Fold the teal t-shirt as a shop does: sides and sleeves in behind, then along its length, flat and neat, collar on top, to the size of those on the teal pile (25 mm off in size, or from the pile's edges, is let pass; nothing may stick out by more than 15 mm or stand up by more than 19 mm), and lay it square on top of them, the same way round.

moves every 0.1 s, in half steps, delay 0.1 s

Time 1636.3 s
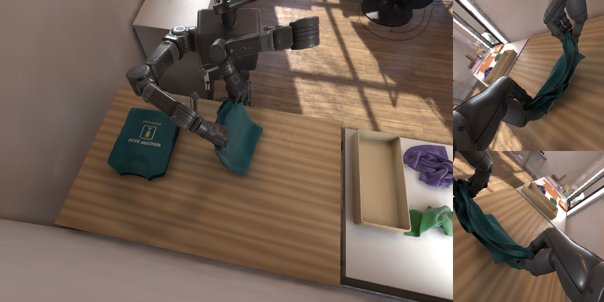C566 R490710353500600500600500494002t516533625i522550625m504550626r487548622l472549610e415681405 L506710402501600500432500573003t516469624i521450625m504451626r488453622l472413610e564641422

R500452504e524508499 L500452504e504482491
R500444504m501487493e530492500 L503444505e506476494
R502442504e534484500 L502444504e506476494
R503450501e530478502 L503450501e503476496
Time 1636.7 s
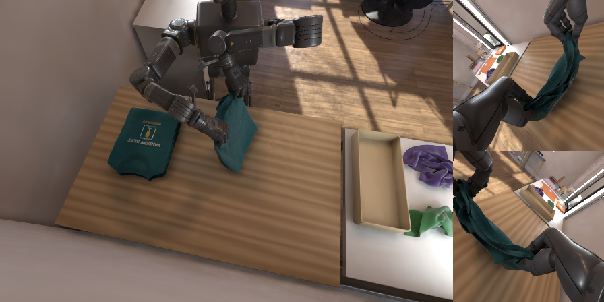C566 R490700354500600499600500494002t516533625i522550625m504550626r487548622l472549610e419682405 L506700402500600499432501573003t516469624i521450625m504451626r488453622l472413610e566638421

R502456499e527474504 L502456499e503476496
R501458502e525474505 L500458500e502478495
R501456502e527474504 L501456502e501480493
R501464502501500502500e527478504 L501462502e502484490
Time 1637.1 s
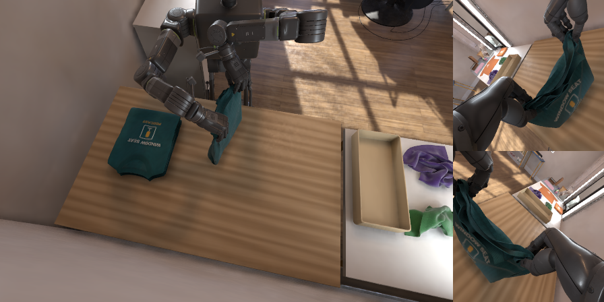C566 R490690354500600499600500494002t516533625i522550625m504550626r487548622l472549610e424677406 L506690402500600499432500573003t516469624i521450625m504451626r488453622l472413610e566632420

R500476500e524486503 L501474502e501494488
Re519502501 L502492499502500499500e500510487
Le500514491
R501498502
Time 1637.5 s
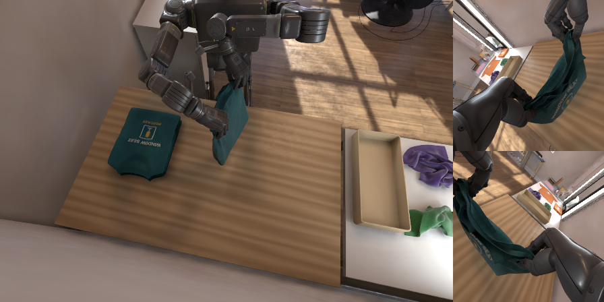C566 R490685353500600500600500494002t516533625i522550625m504550626r487548622l472549610e429675406 L506685402500600500432500573003t516469624i521450625m504451626r488453622l472413610e566631417

L500494504
hold
hold
hold
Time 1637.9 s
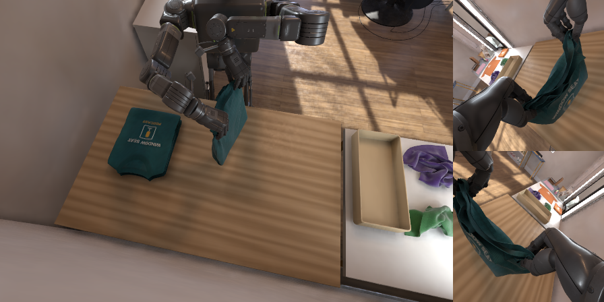C566 R490685353499600500600501494002t516533625i522550625m504550626r487548622l472549610e429675406 L506685401501600500432500573003t516469624i521450625m504451626r488453622l472413610e566632417

hold
hold
hold
hold
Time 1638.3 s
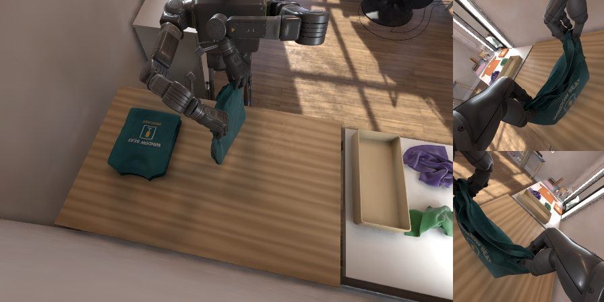C566 R490685353499600500600501494002t516533625i522550625m504550626r487548622l472549610e429675406 L506685401501600500432500573003t516469624i521450625m504451626r488453622l472413610e566632417

hold
hold
hold
hold
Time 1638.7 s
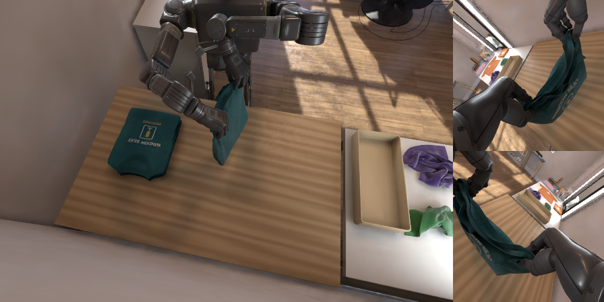C566 R490685353499600500600501494002t516533625i522550625m504550626r487548622l472549610e429675406 L506685401501600500432500573003t516469624i521450625m504451626r488453622l472413610e566632417

hold
hold
hold
hold
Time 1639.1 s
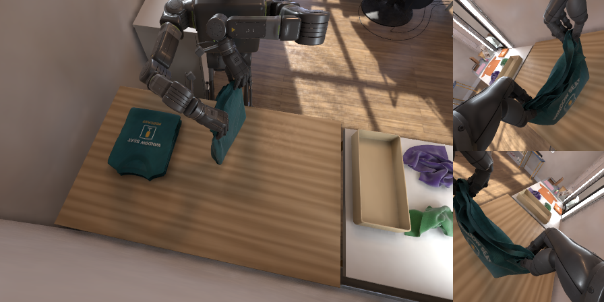C566 R490685353499600500600501494002t516533625i522550625m504550626r487548622l472549610e429675406 L506685401501600500432500573003t516469624i521450625m504451626r488453622l472413610e566632417

hold
hold
hold
hold
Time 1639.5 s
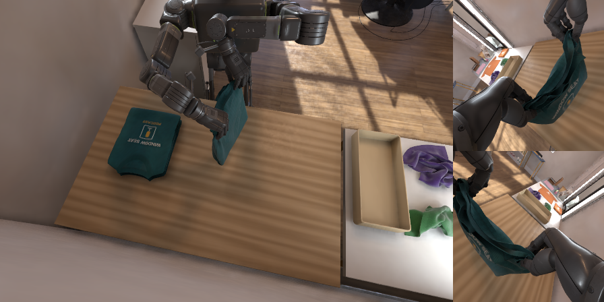C566 R490685353499600500600501494002t516533625i522550625m504550626r487548622l472549610e429675406 L506685401501600500432500573003t516469624i521450625m504451626r488453622l472413610e566632417

hold
hold
hold
hold
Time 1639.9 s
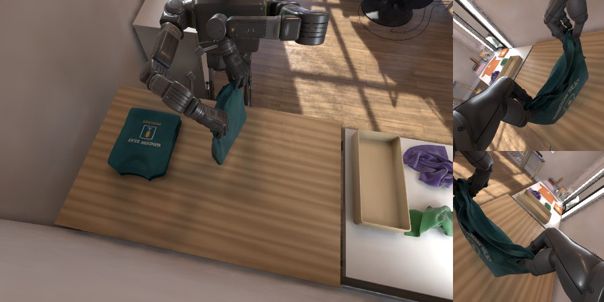C566 R490685353499600500600501494002t516533625i522550625m504550626r487548622l472549610e429675406 L506685401501600500432500573003t516469624i521450625m504451626r488453622l472413610e566632417

R499488503 L501490502500502500500
R496480502500502500500 L503482501e504480512
R495474503500504500500 L505478502500504500500e508470519
R493474504500506500500 L504476503498504501500e509474518
R491472505499506498500 L503476501498504501500e508478516
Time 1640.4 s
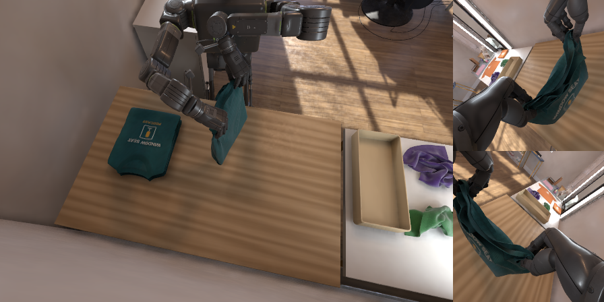C566 R490682353499600500600501492002t516533625i522550625m504550626r487548622l472549610e429673406 L507682401501600500433500575003t516469624i521450625m504451626r488453622l472413610e567628419

R491470505499504498500 L503474501500504500500e508478516
R488472504500504500500 L503474501500506500500e509478518
R488472504500506500500 L503474501501506502500e508478519
R488470507500508500500 L503474501501506502500e508478519
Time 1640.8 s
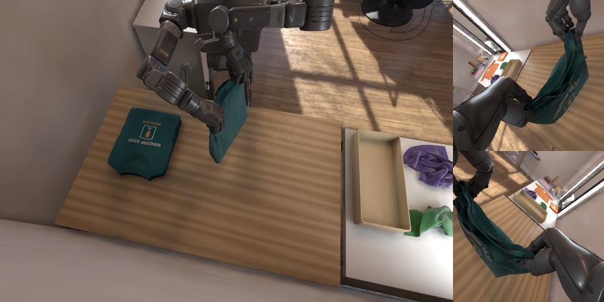C566 R487677354500600500599500489002t516533625i522550625m504550626r487548622l472549610e428671406 L507678401500600500436501577003t516469624i521450625m504451626r488453622l472413610e569623423

R486472507498506501500 L503474501500506500500e505478518
R483476507498506501500 L501476502500506500500e505480518
R481478508500508500500 L500476500500506500500e505480518
R480482509500510500500 L500480500500506500500e506484515
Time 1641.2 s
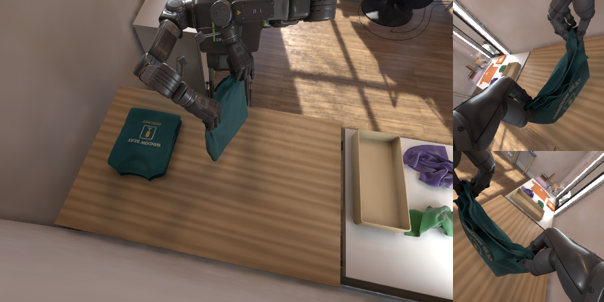C566 R484671354500600500599500484002t516533625i522549625m504550626r487548622l472549610e426668407 L507673401500600500440500580003t516469624i521450626m504451626r488453622l472413610e570618427

R480486509500510500500 L500484500498508501500e506486515
R476488510500512500500 L500486500498510501500e508486516
R474488516500512500500 L499488503500512500500e507488514
R469490519500514500500 L497488504500514500500e506492508
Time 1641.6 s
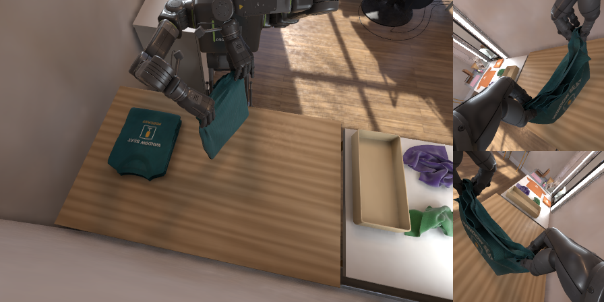C566 R479669356500600500597500476001t516534625i522549625m504550627r487548622l472549610e421668408 L507669400500600499445500583003t516469624i521450626m504452626r488453622l472413610e571615430

R468490521500514500500 L493490504500514500500
R467490522500514500500 L490490503500514500500
R465492523500514500500 L490492503500514500500
R464492526500514500500 L490490503500514500500
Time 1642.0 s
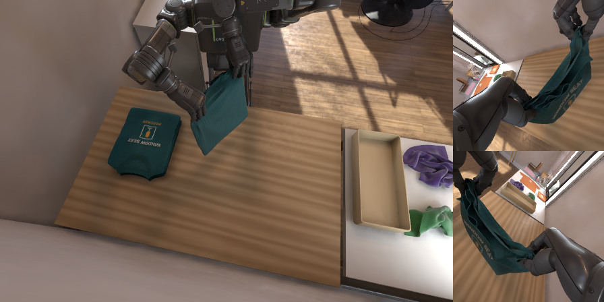C566 R472667360501600500594499466001t516534625i522549625m504550627r487548622l472549610e414670411 L505667400500600500453500588003t517469624i521450626m504452626r488453622l472413610e572614431

R465492528500514500500 L489492506500514500500
R467494527501514502500 L488492507500514500500
R468496526501514502500 L487494505500514500500
R468496526500514500500 L487496505500514500500
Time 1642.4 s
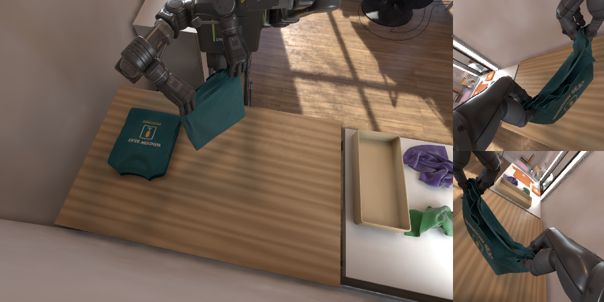C566 R464666365500600500590500456001t516534625i522549625m504550627r487548622l472549610e406672414 L503666400500600500463500593003t517469624i521450626m504452626r488453622l472413610e572614431

R470496525500514500500 L488496507500514500500
R472498524500514500500 L488496507500514500500
R473498526500512500500 L488498507500514500500
R473496526500512500500e462498527 L488500507500514500500
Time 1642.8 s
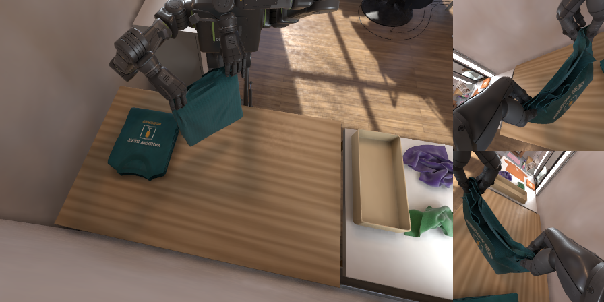C566 R458666370501600500585499447001t516534625i522549625m504550627r487549622l472549610e399674418 L499666401500600500473500596003t517469624i521450626m504452626r488453622l472413610e572615430

R475496525501512502500e458488531 L489498508501512502500
R476496527501512502500e463490529 L489498508501512502500
R476498528500510500500 L489498508500512500500
R477498526500510500500 L489498508500512500500
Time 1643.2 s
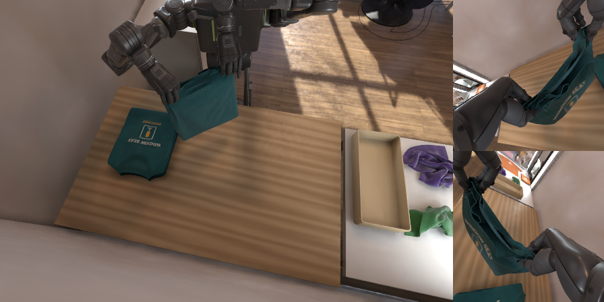C566 R451666375500600500580500439001t516534625i522549625m504551627r487549622l472549610e391672424 L496666402499600500482500598003t517469624i521450626m504452626r488453622l472413610e572616429

R479496525500510500500 L489496508498512501500
R481496524500510500500 L490496507498512501500
R482498525501510502500 L490498507500510500500i497523489
R482498525501510502500 L489498508500510500500
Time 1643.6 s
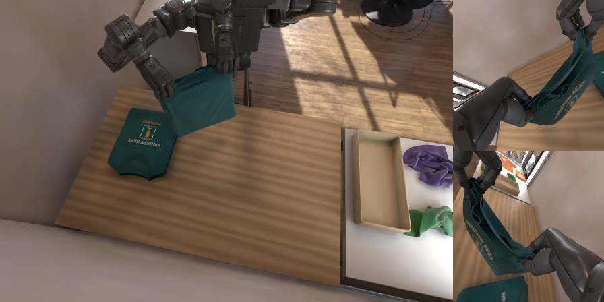C566 R446666380501600500575499434001t515534625i522549625m504551627r487549622l472549610e386673429 L493666403499600499491501600003t517468624i521450626m504452626r488453622l472413610e571616429

R483496523500508500500 L489498508500510500500t502464483
R484496522500508500500 L489498508500510500500t502463483
R488498520500508500500 L490498507500508500500
R488498520500508500500 L492498506500508500500
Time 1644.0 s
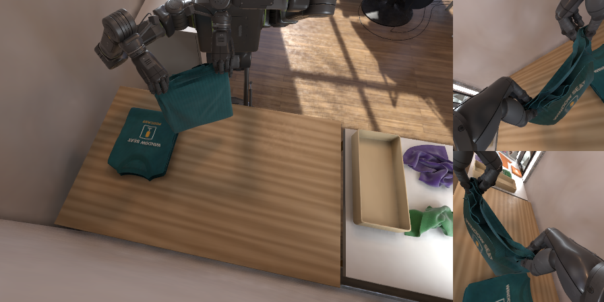C566 R442666385500600500570500429001t515534625i522549625m504551627r487549622l472549610e382673433 L490666405500600500499500600003t518469624i522450625m504452626r488453622l472413610e570617428

R490496519500506500500 L493498508500508500500
R489496517500506500500 L493496508501508502500
R492496515 L492496506501506502500
R496498509501502502500 L497498504
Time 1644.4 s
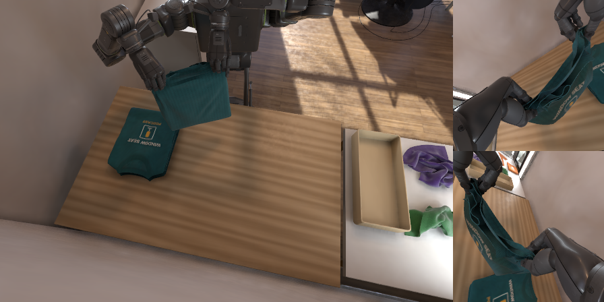C566 R439666389501600500566499425001t515534625i522549625m504551627r487549622l472549610e379674437 L488666406499600500505500600003t518469625i522450625m504452626r488453622l472413610e569617428

R500498504
hold
hold
hold
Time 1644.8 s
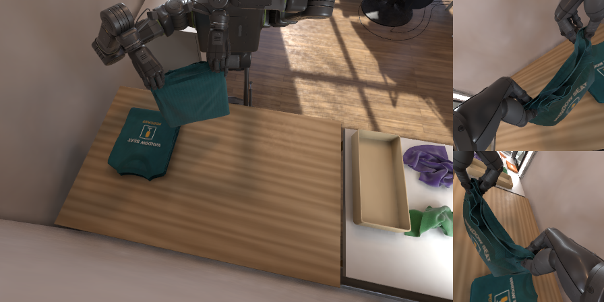C566 R438666390500600500566500425001t515534625i522549625m504551627r487549622l472549610e378673437 L487666406499600500506500600003t518469625i522450625m504452626r488453622l472413610e569617427

hold
hold
hold
hold
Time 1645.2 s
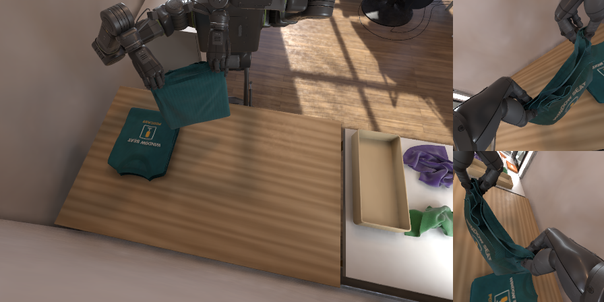C566 R438666390500600500566500425001t515534625i522549625m504551627r487549622l472549610e378673437 L487666406499600500506500600003t518469625i522450625m504452626r488453622l472413610e569617427

hold
hold
hold
hold
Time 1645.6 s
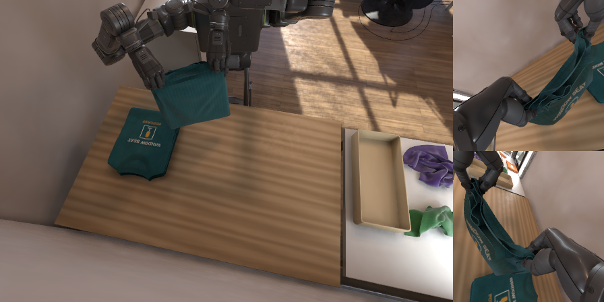C566 R438666390500600500566500425002t515534625i522549625m504551627r487549622l472549610e378673437 L487666406499600500506500600003t518469625i522450625m504452626r488453622l472413610e569617427

hold
hold
hold
hold
hold
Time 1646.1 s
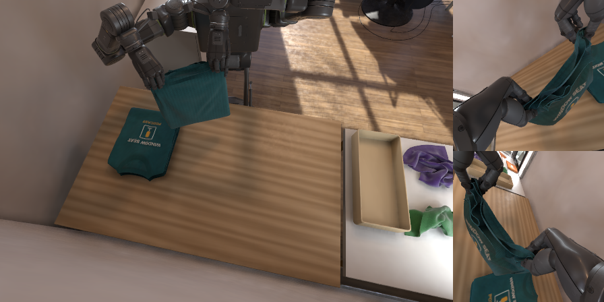C566 R438666390500600500566500425002t515534625i522549625m504551627r487549622l472549610e378673437 L487666406499600500506500600003t518469625i522450625m504452626r488453622l472413610e569617427

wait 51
B501500498
B504498489
B509495475
B514492460
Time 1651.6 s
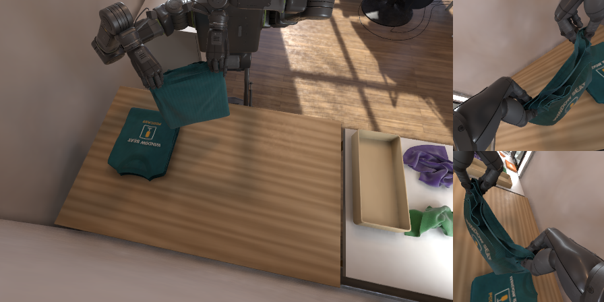C566 R436666390500600500564500423002t515534625i522549625m504551627r487549622l472549610e378673438 L485666406499600500508500600003t518469624i522450625m504452626r488453622l472413610e568617426

B518490447
B521488437
B524486432
B525486428
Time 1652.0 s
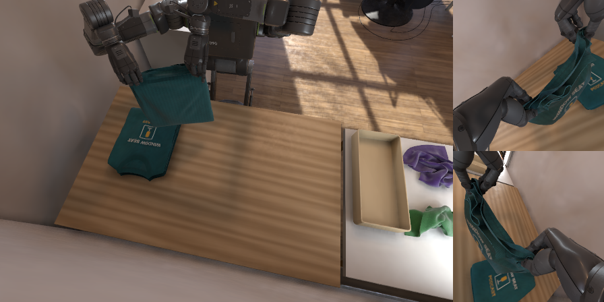C566 R415666394500600500550500414002t515534625i522549625m504551627r487549622l472549610e367673450 L466666401499600500524500597003t518469624i522450626m504452626r488453622l472413610e553617409

B525486427
B523486431
R506496503498502501500 B522487436
R504496503 B518489445
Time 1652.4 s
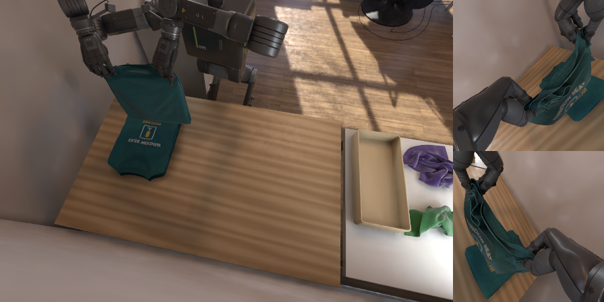C566 R389666404500600500531500405002t514534625i522550625m504552627r487549622l472549610e354673469 L441666400499600501544500590002t519469624i522450626m504452626r488453622l472413610e527617389

B514492458
B510495471
B505498486
hold
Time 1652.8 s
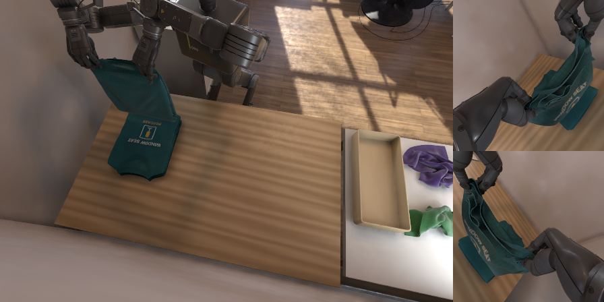C566 R376666411500600500519499402002t514534625i522549625m504552627r487549622l472549610e349673482 L427666402500600501554500584002t519468624i522450626m504452626r488453622l472413610e510617380

hold
hold
hold
hold
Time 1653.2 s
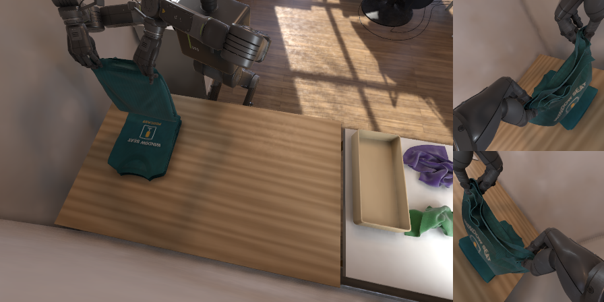C566 R377666411500600500519500402002t514534625i522549625m504552627r487549622l472549610e349673483 L428666402499600501554500584002t519468624i522450626m504452626r488453622l472413610e509617380

hold
hold
hold
hold
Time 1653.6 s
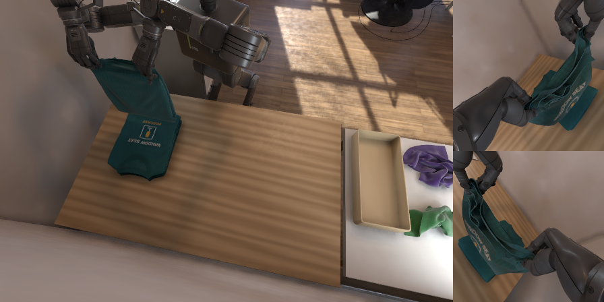C566 R377666411500600500519500402002t514534625i522549625m504552627r487549622l472549610e348673483 L427666402499600501554500584002t519468624i522450626m504452626r488453622l472413610e509617380

L503498501
hold
hold
hold
R503498501
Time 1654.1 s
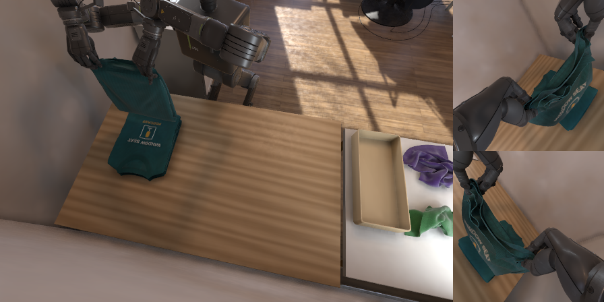C566 R377666411500600500519500402002t514534625i522549625m504552627r487549622l472549610e348673483 L427666402499600501554500584002t519468624i522450626m504452626r488453622l472413610e509617380

hold
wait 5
R504498507 L504498507
R504498512 L505498513
R504498516 L504498520
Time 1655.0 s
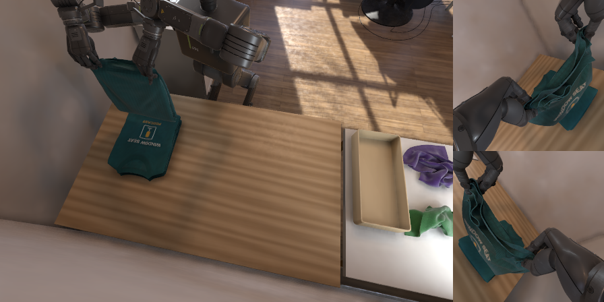C566 R377666412500600500519500402002t514534625i522549625m504552627r487549622l472549610e348674483 L427666402499600501554500584002t519468624i522450626m504452626r488453622l472413610e509617380

R503498519500498500500 L504500520500498500500
R504500520 L505502522
R505502522500498500500 L506502524499498498500
R504504520 L506504524
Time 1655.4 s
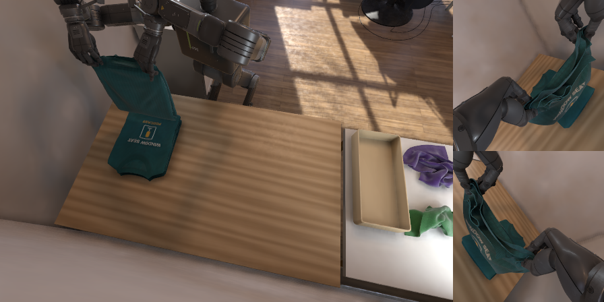C566 R377666416500600500520500402002t514534625i522549625m504552627r487549622l472549610e348674487 L427666406499600501554500584002t519468624i522450626m504452626r488453622l472413610e507616381

R504504520501498502500 L503504523500498500500
R504504520 L503506523
R503506519500498500500 L505506522500498500500
R502508517 L506508520
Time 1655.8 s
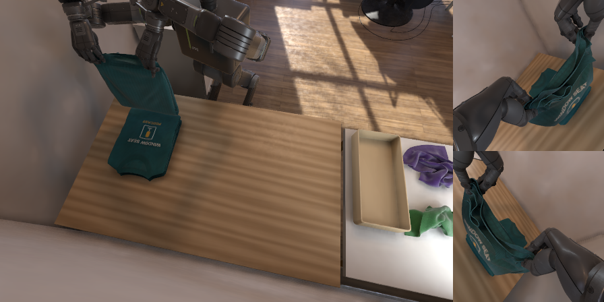C566 R377668420499600500521500402002t514534625i522549625m504552627r487549622l472549610e348675491 L428668411500600500552500585002t519468624i522450626m504452626r488453622l472413610e504615384

R502510517500498500500 L503510519
R503512514 L502514517500498500500
R504514512500498500500 L503514514
R503514510 L504514512
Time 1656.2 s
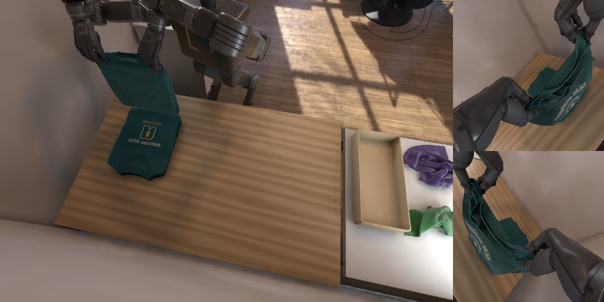C566 R377671424500600500523500403002t514534625i522549625m504552627r487549622l472549610e348676498 L428671416500600500551500586002t519468624i522450626m504452626r488453622l472413610e501614386

R502512508 L504514512
R503512505 L505514509
R502510504 L503512505500498500500
R503504501
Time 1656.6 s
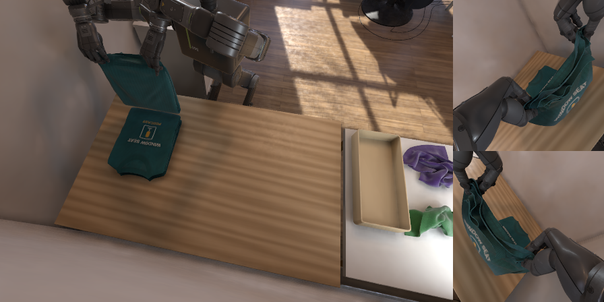C566 R377674426500600500523500403002t514534625i522549625m504552627r487549622l472549610e348677502 L428674418500600500551500586002t519468624i522450626m504452626r488453622l472413610e499615386

L503500501
R502498499
hold
hold
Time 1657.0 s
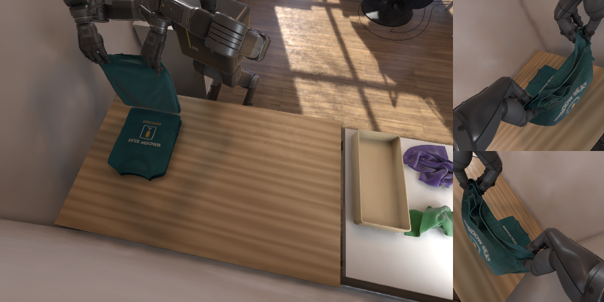C566 R377675426500600500523500403002t514534625i522549625m504552627r487549622l472549610e349677503 L428675418500600500550500587002t519468624i522450626m504452626r488453622l472413610e499615386

hold
L502498499
hold
hold
hold
